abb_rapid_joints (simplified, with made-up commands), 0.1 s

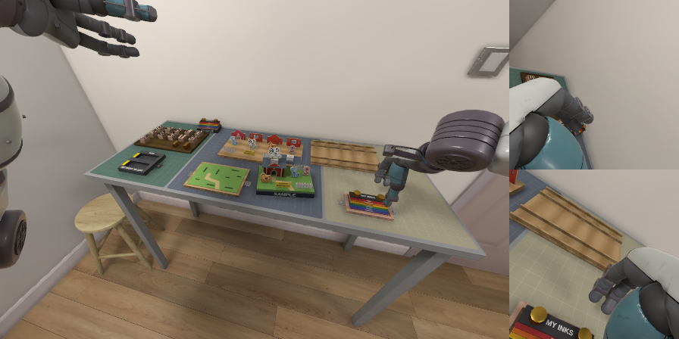R joints 145 67 -116 123 58 -70 76, 698 -317 70, -2 -2 -100, 97 -22 -1, 73, tips 21 13 153, 34 109 155, 9 103 154. L joints 86 48 -1 136 48 -104 132, 656 299 447, 76 -62 -21, -54 -77 33, 119, tips 21 14 152, 30 -130 154, 6 -130 154. Torso joints 334. Base. Camera 249 11 457, 78 11 -62, 14 -99 0
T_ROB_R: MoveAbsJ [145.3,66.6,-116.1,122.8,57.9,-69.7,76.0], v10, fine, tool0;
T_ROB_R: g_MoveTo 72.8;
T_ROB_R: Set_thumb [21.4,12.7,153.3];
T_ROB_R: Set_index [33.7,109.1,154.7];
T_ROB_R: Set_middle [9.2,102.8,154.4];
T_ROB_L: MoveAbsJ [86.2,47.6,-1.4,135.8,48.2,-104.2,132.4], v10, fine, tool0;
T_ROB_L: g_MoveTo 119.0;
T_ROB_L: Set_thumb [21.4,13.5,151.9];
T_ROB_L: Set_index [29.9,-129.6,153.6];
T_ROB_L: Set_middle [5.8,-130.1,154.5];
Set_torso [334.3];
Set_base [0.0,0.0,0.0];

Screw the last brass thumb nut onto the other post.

T_ROB_R: MoveAbsJ [147.3,70.9,-117.8,121.1,65.2,-56.1,52.1], v200, fine, tool0;
T_ROB_R: g_MoveTo 54.3;
T_ROB_R: Set_thumb [21.4,22.7,153.3];
T_ROB_R: Set_index [33.7,98.1,154.7];
T_ROB_R: Set_middle [9.2,91.8,154.4];
T_ROB_L: MoveAbsJ [87.0,47.6,-1.6,135.6,48.3,-104.6,132.5], v40, fine, tool0;
T_ROB_L: Set_thumb [21.3,13.5,151.9];
Set_torso [330.6];
Set_base [0.0,-0.1,0.0];
